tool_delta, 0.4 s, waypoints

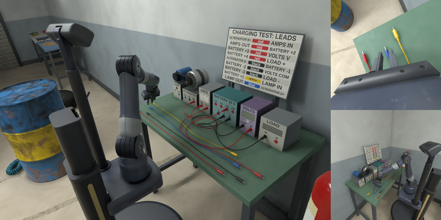R -173 670 1343, -21 87 45, 90 -1 44, 19. Base. Camera 723, -5 48 87, 100 10 0

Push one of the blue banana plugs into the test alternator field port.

R485502524508501486500
